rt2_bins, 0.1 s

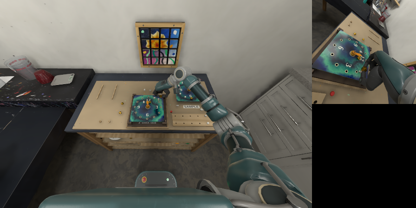R 571 -34 923, 1 0 -100, 20 98 0, 5, tips 17 32 106, 18 60 108, 6 45 62, -10 42 56, -22 41 51. Base. Head 0 54. Camera 127 -3 1454, 59 0 -81, 0 -100 0

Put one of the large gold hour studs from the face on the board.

0 128 128 128 128 128 128 255 128 128 128 128 128 128 128 128 128 128 128 128 128 128 128 128 128 128 128 128
